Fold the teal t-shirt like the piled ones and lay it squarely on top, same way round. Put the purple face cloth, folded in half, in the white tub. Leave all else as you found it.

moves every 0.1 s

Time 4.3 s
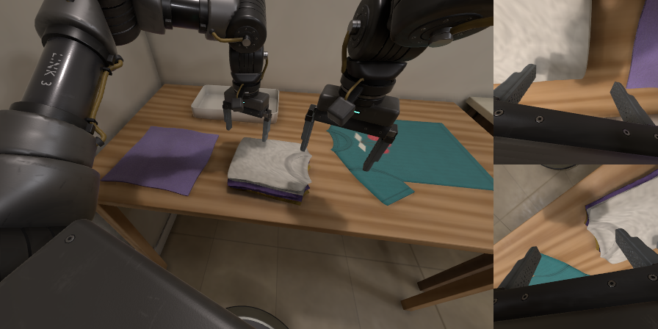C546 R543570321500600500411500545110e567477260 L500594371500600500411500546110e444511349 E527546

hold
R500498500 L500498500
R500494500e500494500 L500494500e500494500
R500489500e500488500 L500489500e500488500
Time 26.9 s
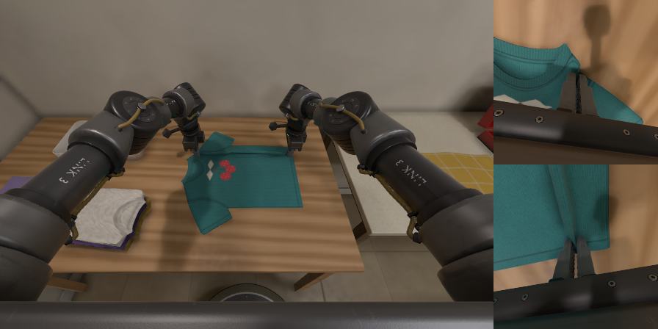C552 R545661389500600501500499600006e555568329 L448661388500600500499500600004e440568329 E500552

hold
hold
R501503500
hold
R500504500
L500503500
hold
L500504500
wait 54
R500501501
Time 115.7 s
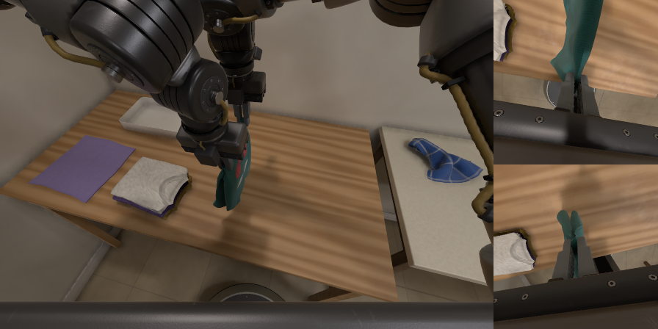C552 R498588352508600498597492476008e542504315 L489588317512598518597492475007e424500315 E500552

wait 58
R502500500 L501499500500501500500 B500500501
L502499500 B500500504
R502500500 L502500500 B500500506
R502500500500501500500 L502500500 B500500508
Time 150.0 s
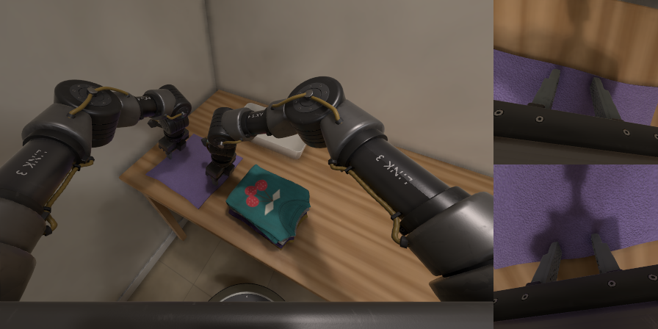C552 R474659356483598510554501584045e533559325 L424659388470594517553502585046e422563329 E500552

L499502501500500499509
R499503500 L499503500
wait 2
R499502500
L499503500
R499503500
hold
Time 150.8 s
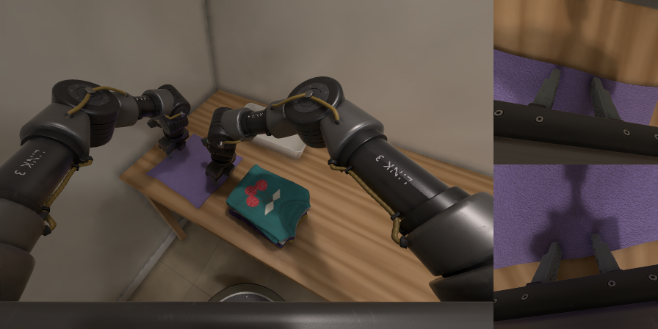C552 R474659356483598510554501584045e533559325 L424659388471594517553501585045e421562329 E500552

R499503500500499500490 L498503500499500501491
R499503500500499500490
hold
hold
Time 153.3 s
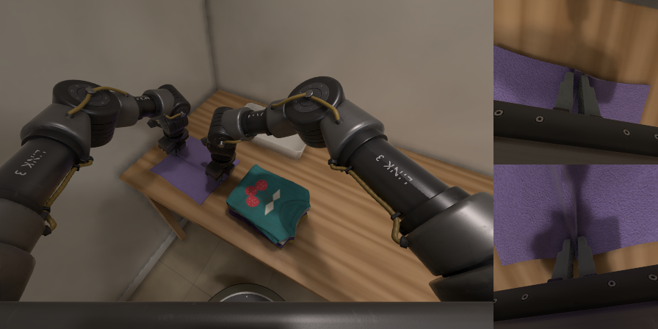C552 R474659356483598509553501585008e533559325 L424659388471594517553502585009e422563329 E500552

L499503500
R500503499
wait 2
L499504500
R500504500
L499503500
R500503499
hold
L499504500
hold
L499503500
hold
R500504500
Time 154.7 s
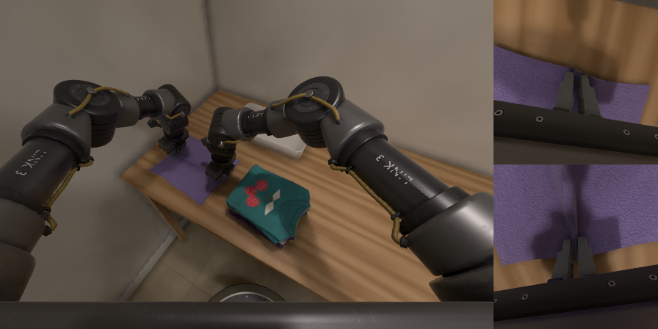C552 R474659356483598509553501585009e533559325 L424659388471594517553502585009e422563329 E500552

hold
R500503499
L499504500
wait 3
L499503500
hold
R500504500
L499504500
R500503499
hold
L499503500
hold
hold
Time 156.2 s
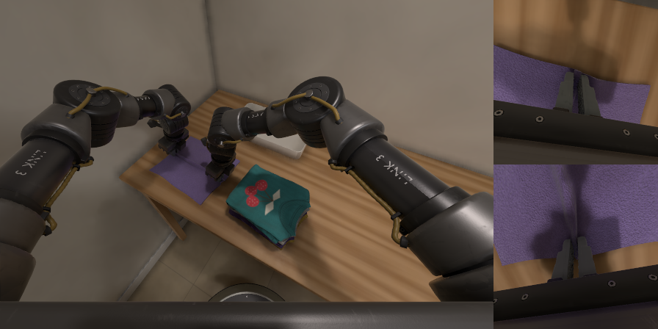C552 R474659356483598510553501585008e533559325 L424659388471594517553502585009e422563329 E500552

L499504500
R500504500
L499503500
hold
R500503500
L499504500
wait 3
L499503500
R500504500
hold
L499504500
R500503500
hold
hold
R500500499500501500500 L499500500499500501500
R500496499 L499497500
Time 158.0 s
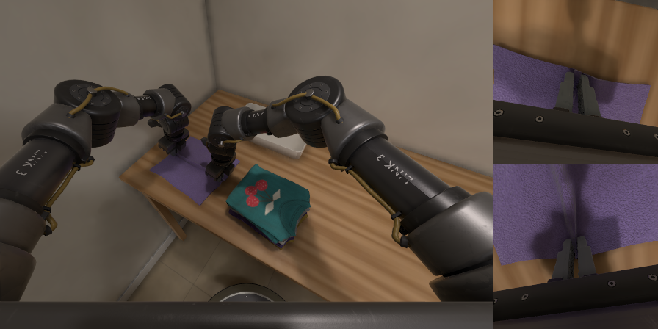C552 R474658356483598510554501584008e533559325 L424658388470594516553503585009e422563329 E500552

R501491500e504498502 L499492501
R501486500e505496502 L500486500
R501482500500501499495 L500482500
R500480499 L500481499
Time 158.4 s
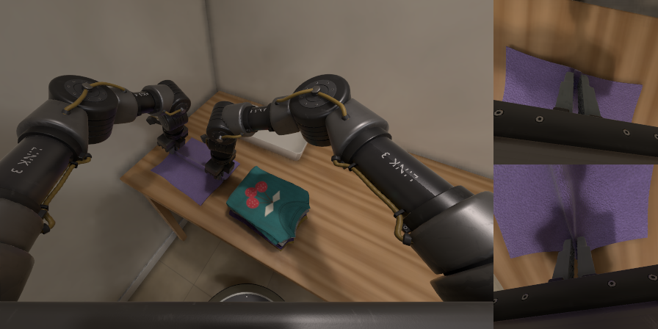C552 R474654356484598510554501584007e535558326 L424655388470594516553503585009e422560329 E500552

R499478500501500499500 L499479500501500499500
R500476500 L500477500
R500473500501500499500 L500475500
R501472499 L501473500501501500500
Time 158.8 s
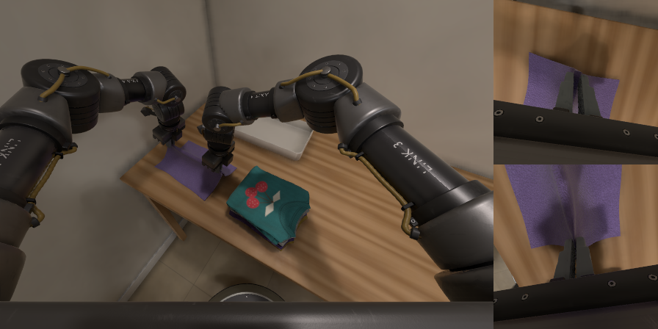C552 R474644356485598511554499584004e536550326 L424644388471594517553501585009e418553329 E500552

R501472500501500499500 L501472500502501499500
R502471501502500499500 L500472500
R503471503502500499500 L501472502502500499500
R506470505503500498500 L504471503502500499500
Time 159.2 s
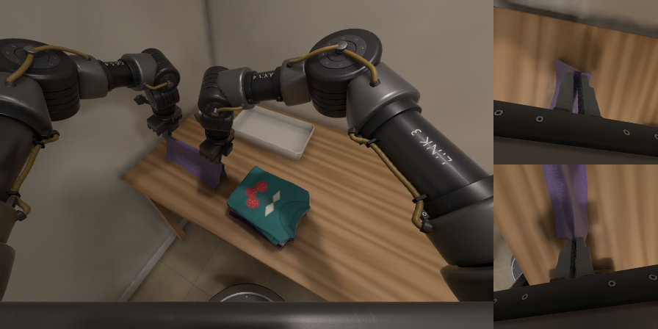C552 R475631357486598514554496584004e538542326 L424633388472594521554498584009e414545328 E500552

R509470507503499498500 L506471504503499498500
R510470508504499498500 L508471505504499498500
R511472509504499497500 L509472506504499498500
R512473510504499497500 L509472508504499498500
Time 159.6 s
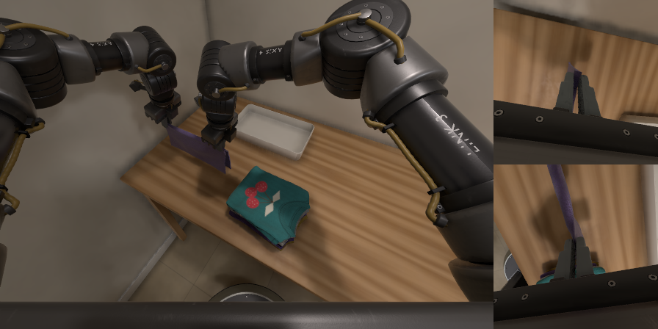C552 R479619360489597519553489584004e540532325 L428620391475593525553491585009e412538327 E500552

R512476510504498497500 L510475507504499497500
R512478510504498497500 L510477506504499497500
R513479510504499497500 L510478507505499498500
R513481510504499497500 L511479507505499498500
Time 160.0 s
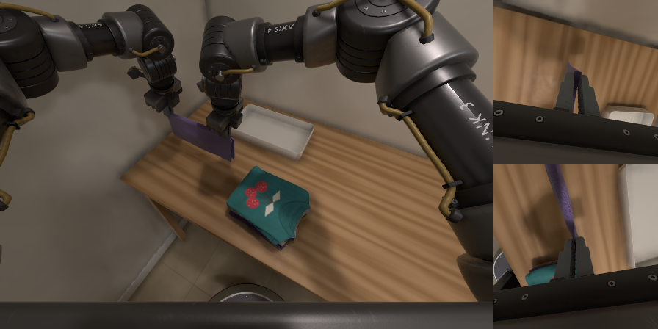C552 R484609365492597525550482584004e543525324 L432611394478593531551484585009e412532326 E500552

R513484510504498497500 L511482507504499497500
R512485510504498497500 L511484507504499497500
R511488509504498497500 L509487506504498497500
R510490508503498498500 L508489505504498498500e504492498
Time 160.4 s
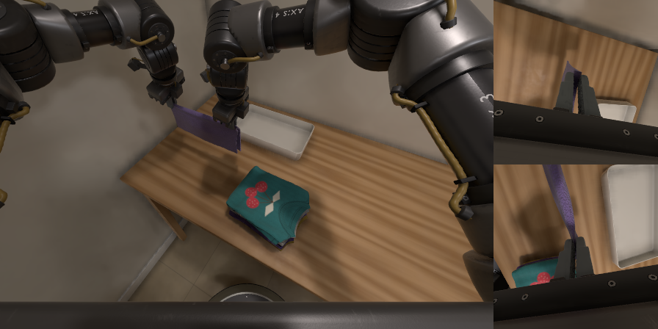C552 R489604369495595530547476585004e545520323 L436604396481591536548477585009e413529325 E500552

R508492506502499498500 L507491504503499498500
R506494505502499499500 L506493503
R503496503 L503496501501500499500
hold
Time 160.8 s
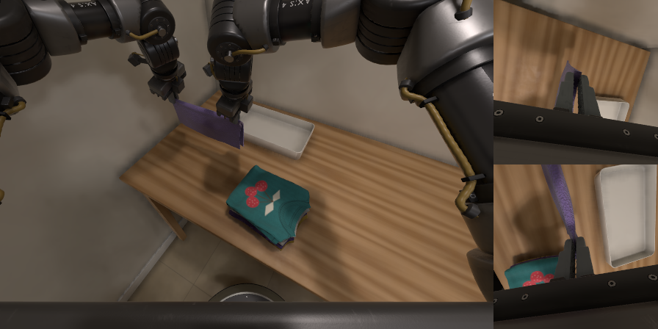C552 R491601371496595532546474585004e546517323 L438601397482591538547474584009e414526325 E500552

hold
hold
hold
hold
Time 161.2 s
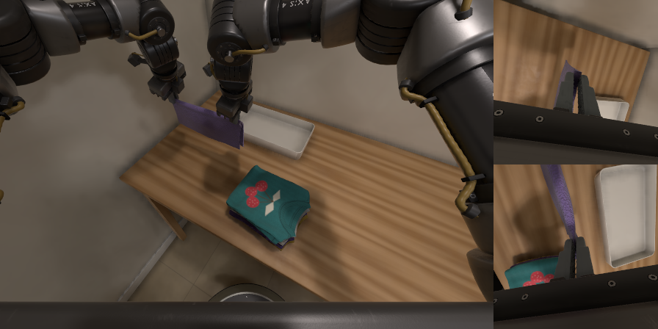C552 R491601371496595532546474585004e547517323 L438601397482591538547474584009e414526325 E500552

hold
hold
hold
hold
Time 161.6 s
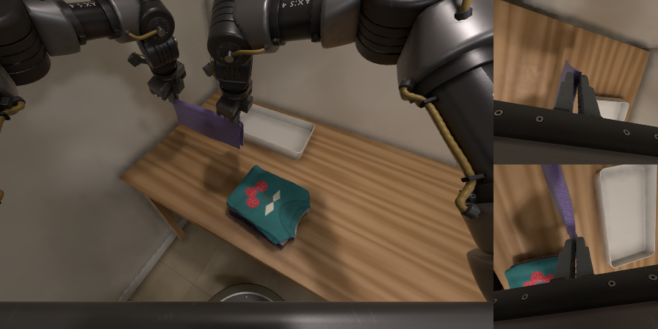C552 R491601371496595532546474585004e547517323 L438601397482591538547474584009e414526325 E500552

hold
hold
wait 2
L499499500 B500500499
B502500493
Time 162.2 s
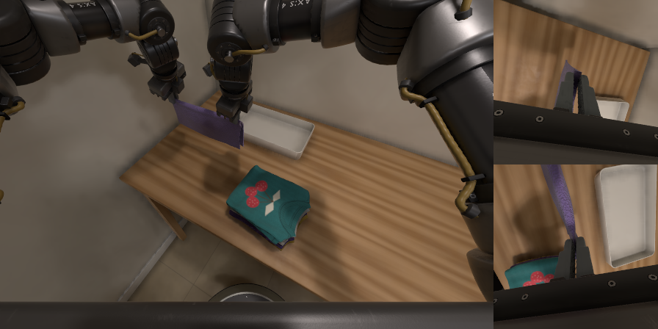C552 R491601371496595532546474585004e547517323 L438601397482591538547474584009e414526325 E500552

B507500479
L502500501 B513500461
R504501502 B518499447
L505502503 B521499437
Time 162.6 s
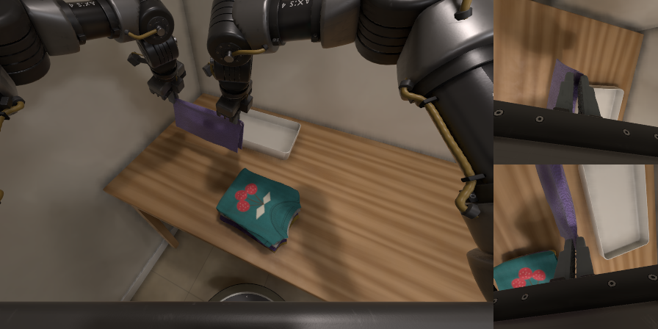C552 R491601371496595532546473585004e547517323 L438601398483591538547474584009e414526325 E500552

B522499434
B520499438
R500498498 B517499447
B513499462
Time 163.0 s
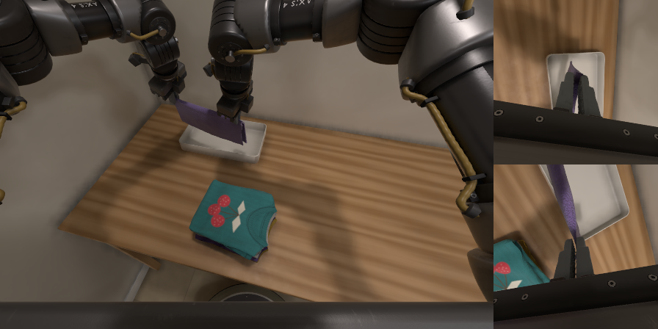C552 R491601370495595532546474585004e547517322 L438601397482591538547474584009e414526324 E500552

R498499498 L498499498 B507500480
L497499499
R497499498 L496499497
L497498497
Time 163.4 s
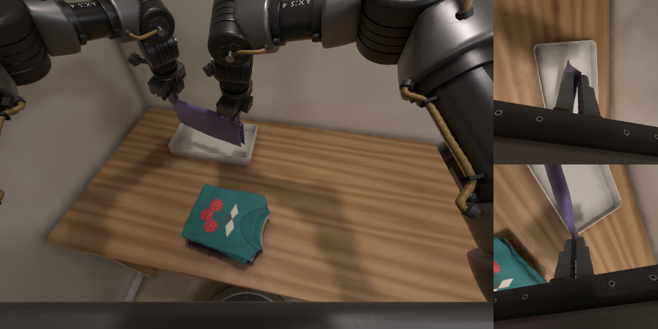C552 R491601370496595532545474585004e547517323 L438601397482591538547474584009e414526324 E500552

hold
hold
hold
hold
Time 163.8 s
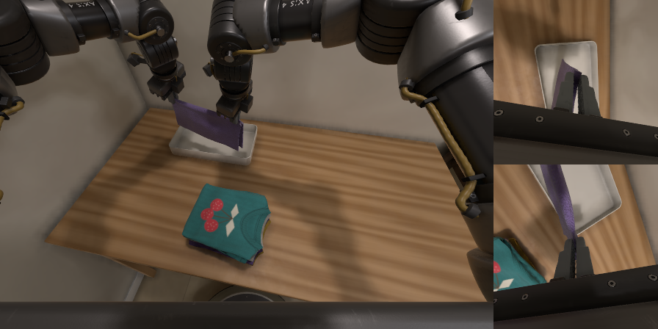C552 R491601371496595532546474585004e546517322 L438601397482591538547474584009e413526324 E500552

hold
hold
hold
hold
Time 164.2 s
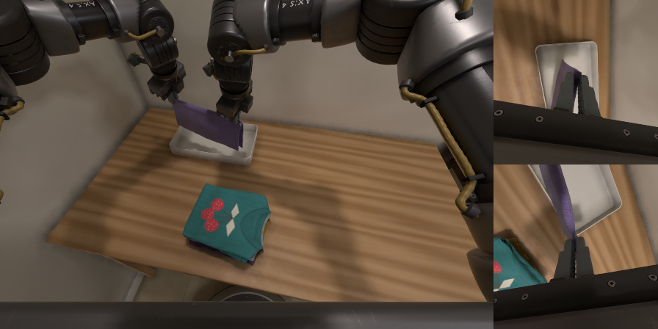C552 R491601371496595532546473585004e547517323 L438601397482591538547474584009e414526325 E500552

hold
hold
hold
hold
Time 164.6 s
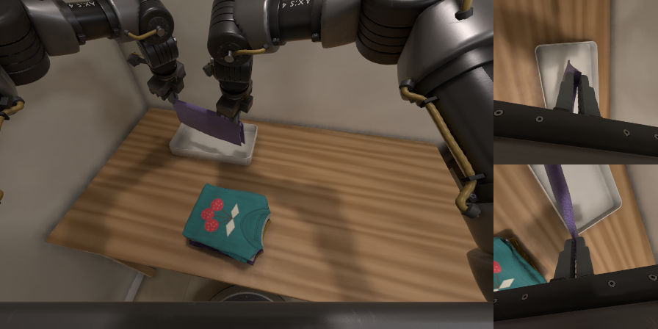C552 R491601371496595532546473585004e547517323 L438601397482591538547474584009e414526325 E500552

hold
hold
hold
hold
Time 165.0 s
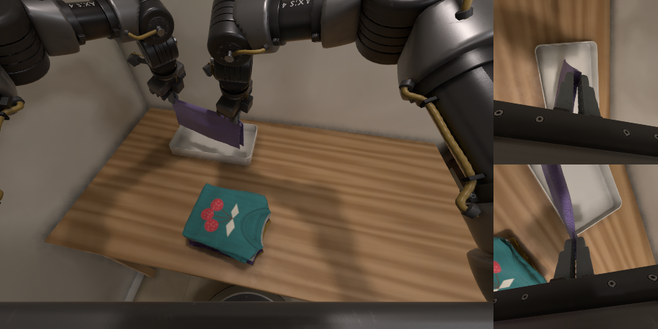C552 R491601371496595532546473585004e547517323 L438601397482591538547474584009e413526324 E500552

hold
hold
hold
hold
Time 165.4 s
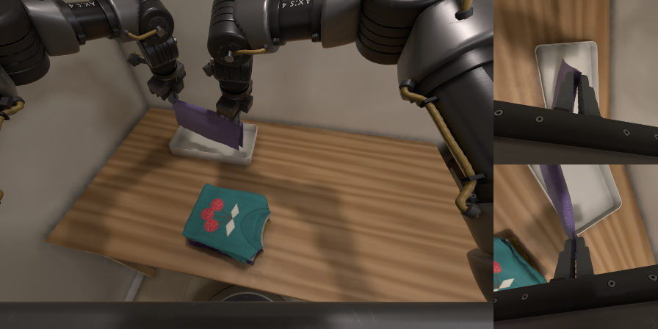C552 R491601371496595532546473585004e547517323 L438601397482591538547474584009e413526324 E500552

hold
hold
hold
hold
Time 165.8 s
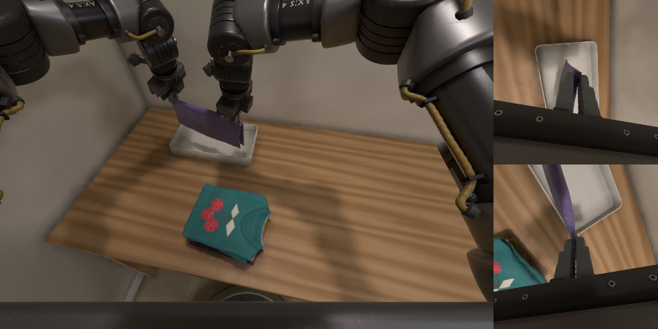C552 R491601371496595532546473585004e547517323 L438601397482591538547474584009e413526324 E500552

hold
hold
hold
hold
